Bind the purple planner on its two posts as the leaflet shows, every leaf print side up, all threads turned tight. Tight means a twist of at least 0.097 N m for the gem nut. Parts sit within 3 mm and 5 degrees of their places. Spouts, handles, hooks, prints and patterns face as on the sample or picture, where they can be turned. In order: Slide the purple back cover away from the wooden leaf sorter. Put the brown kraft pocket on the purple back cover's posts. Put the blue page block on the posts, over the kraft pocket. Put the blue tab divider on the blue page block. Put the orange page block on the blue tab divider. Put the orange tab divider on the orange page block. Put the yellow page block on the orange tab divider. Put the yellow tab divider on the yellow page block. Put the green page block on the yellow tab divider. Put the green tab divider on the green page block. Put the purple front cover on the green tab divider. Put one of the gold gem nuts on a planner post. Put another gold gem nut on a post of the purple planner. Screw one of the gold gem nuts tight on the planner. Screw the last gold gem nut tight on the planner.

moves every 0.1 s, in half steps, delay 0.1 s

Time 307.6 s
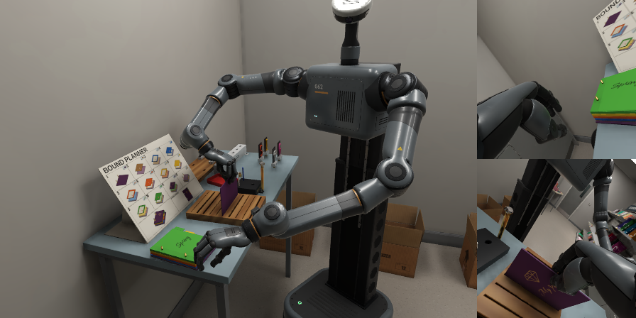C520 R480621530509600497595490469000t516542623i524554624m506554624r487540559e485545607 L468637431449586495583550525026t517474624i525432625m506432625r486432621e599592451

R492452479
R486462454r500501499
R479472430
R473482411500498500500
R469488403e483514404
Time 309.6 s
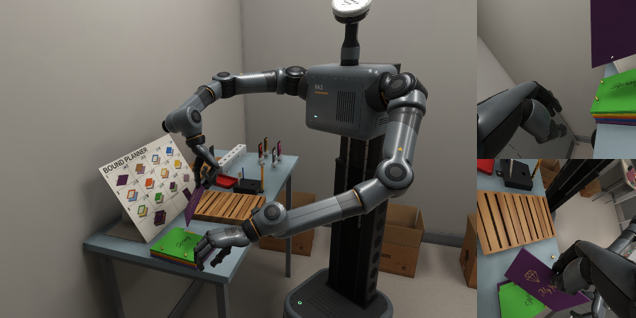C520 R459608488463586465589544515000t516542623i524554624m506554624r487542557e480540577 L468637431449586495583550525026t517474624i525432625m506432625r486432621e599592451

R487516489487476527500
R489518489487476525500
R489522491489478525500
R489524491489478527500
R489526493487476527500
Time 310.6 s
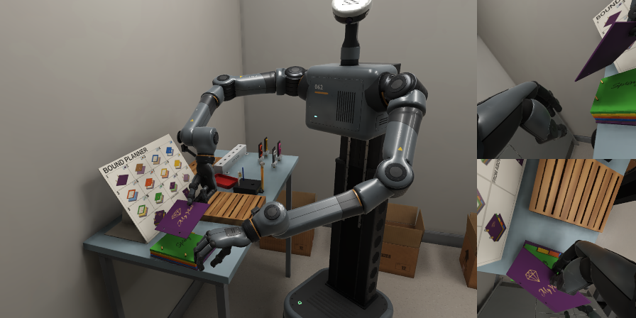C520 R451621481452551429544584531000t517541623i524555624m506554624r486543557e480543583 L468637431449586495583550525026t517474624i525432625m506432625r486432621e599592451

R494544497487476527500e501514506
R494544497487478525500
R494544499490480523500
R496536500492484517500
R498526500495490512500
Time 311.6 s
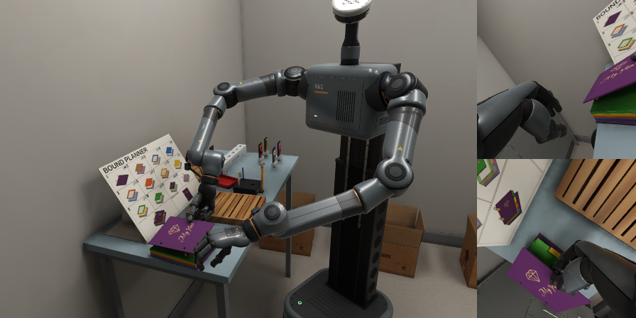C520 R449636480459531414513595528000t517541623i524555624m506554624r486543557e481551583 L468637431449586495583550525026t517474624i525432625m506432625r486432621e599592451

hold
hold
hold
R502502500500500504500
R502504500499498506500
R502506500501498508500
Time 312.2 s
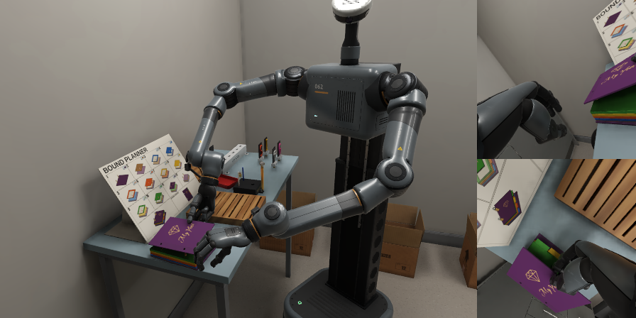C520 R449636480459530414513595528000t517541623i524555624m506554624r486543557e481551583 L468637431449586495583550525026t517474624i525432625m506432625r486432621e599592451

R500508500503498508500
R500506498501500506500i498478488
R500506500
R502508500
R500508502502500500500
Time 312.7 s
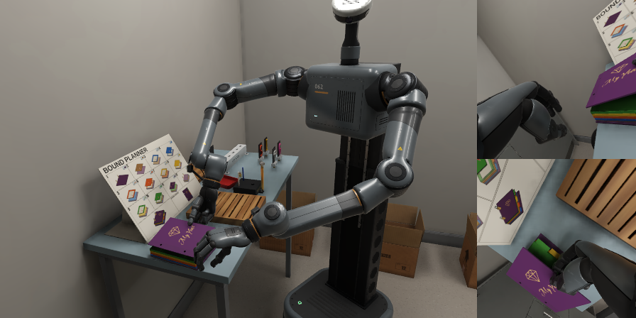C520 R450638479458529414507596529000t517541623i524554624m506554624r486543557e481552582 L468637431449586495583550525026t517474624i525432625m506432625r486432621e599592451

R500506500504500500500
R500504498506500499500
R498498498508500497500
R498494498509500495500
hold
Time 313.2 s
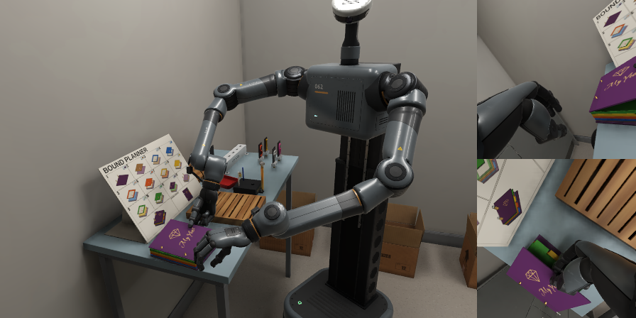C520 R450640479458533415508594533000t517541623i524554624m506554624r486543557e481552580 L468637431449586495583550525026t517474624i525432625m506432625r486432621e599592451

R500500500
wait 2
Rt506529485i499483492m500484491
Rt502510496i500494498m500494497
Rt500499500i500501500m500501500
Rt500499500i500501500
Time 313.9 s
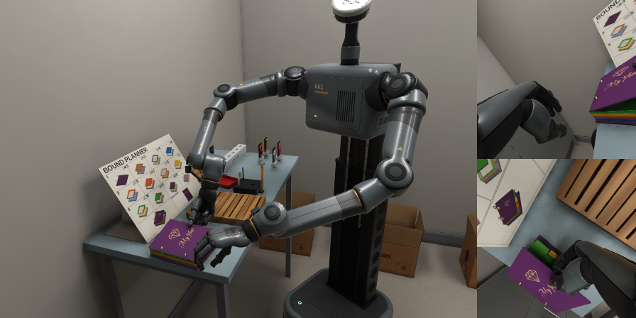C520 R449640479459536416510593535000t517540623i524555624m506554624r486543557e481552579 L468637431449586495583550525026t517474624i525432625m506432625r486432621e599592451

Rt500499500i500502500m500502500
Rt500499500i500502500m500502500
Rt500494500i501506500m500506500r500499502
Rt500493500i501507500m500507500r500499505
Rm500505500r500497507
Ri500502500r500498506
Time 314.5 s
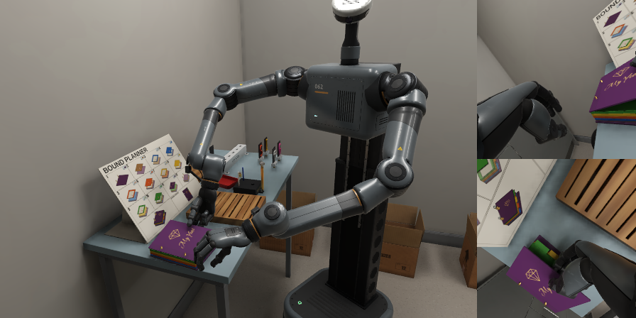C520 R449640479459536416510593535011t517534623i525562625m506561625r487542559e481552579 L468637431449586495583550525026t517474624i525432625m506432625r486432621e599592451

Rr500499505
hold
hold
R502498500502500500500r500500501
R502498500504500498500
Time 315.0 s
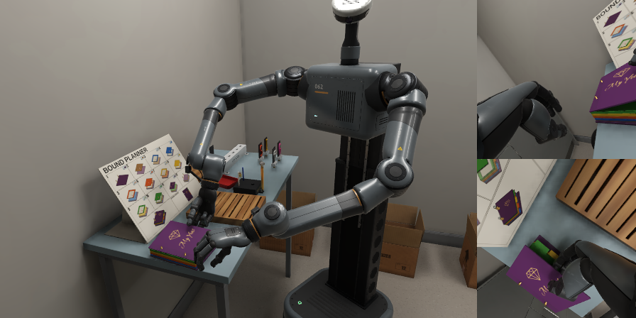C520 R449640479459536416510593535016t517532623i525564625m506563625r487540566e481552579 L468637431449586495583550525026t517474624i525432625m506432625r486432621e599592451

R502498502513500495500
R500498504521500490500
R501498506527500487500
R507498509532498485500
R509492515534498483500
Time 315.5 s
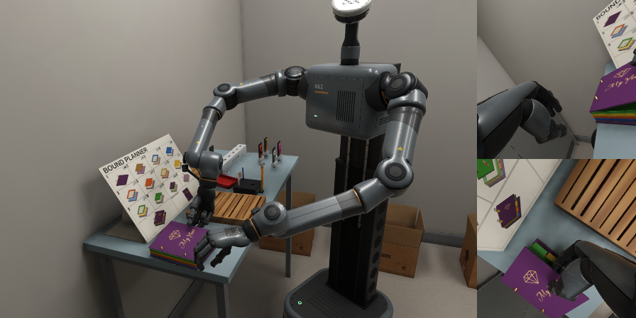C520 R450640480462550422516586548016t517531623i525564625m506563625r487540567e481551576 L468637431449586495583550525026t517474624i525432625m506432625r486432621e599592451

R510482519534500483500
R510458521529500487500
R508436519521500492500i500498500
R505412515513502495500e495446512
R505396511i500499500e498440520
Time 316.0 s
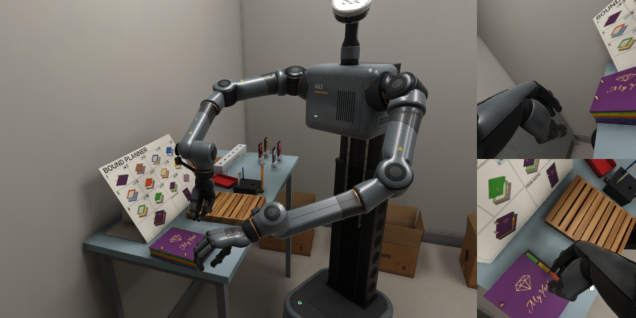C520 R453632486470574439525568569016t517531623i525564625m506563625r487540567e481545572 L468637431449586495583550525026t517474624i525432625m506432625r486432621e599592451

R503392508e497444526
R501398506e500450522
R502422504
R502450502
R500478500
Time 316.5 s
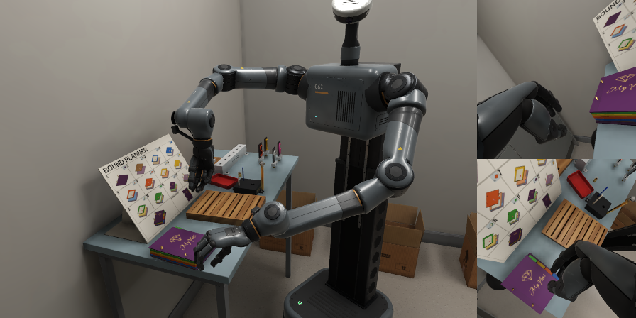C520 R454606488471575441527566570015t517531623i525563625m506563625r487540567e481532577 L468637431449586495583550525026t517474624i525432625m506432625r486432621e599592451

hold
hold
hold
hold
Lt500504500i501494501m500498500r500501499
Lt500516501i502482502m500488502r501512493
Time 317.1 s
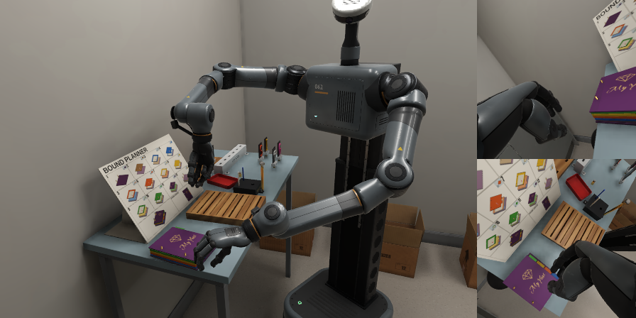C520 R454604488471575441527566570015t517531623i525563625m506563625r487540567e481530578 L468637431449586495583550525026t517474624i525432625m506432625r486432621e599592451

Lt500529500i503471501m500474502r502523477
Lt500532498i503472498m500467500r501526458
Lt500524496i502480496m500473498r500515455
Lr500504471
Lt500505499r500501490
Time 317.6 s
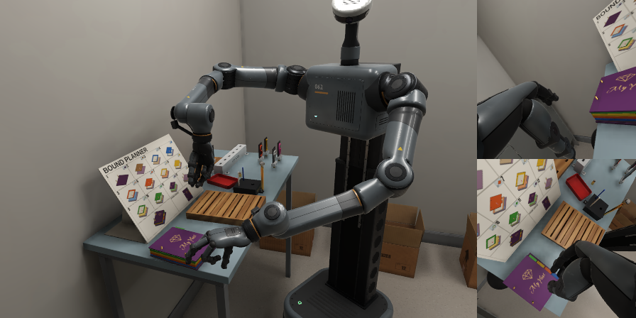C520 R454604488471575441527566570015t517531623i525563625m506563625r487540567e481530578 L468637431449586495583550525096t517510623i528399625m506396625r487461573e599592451

Lr500500497
hold
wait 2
L503498512500500496500t500490502i500502500m500504500
L509496529501500492500t500484502i499508500m500509500
L517492554502502484500t500483501i499510500m500512500
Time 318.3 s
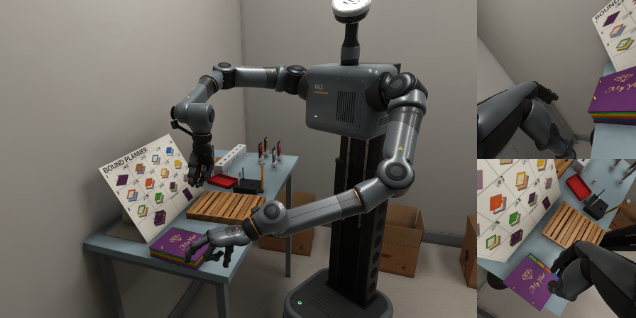C520 R454604488471575441527566570015t517531623i525563625m506563625r487540567e481530578 L469637433451587495584548526094t517508623i528400626m506395625r487460567e600591451

L523490575502502476500t500488500m500512500
L527490589503500470500t500489500i499507499m500512500
L531490597503500468500t500487500i499510499m500512500
L532490600503502466500t500491500i499510500m500512500e478460480
L532488600503502466500i499512500m500512500e469464487
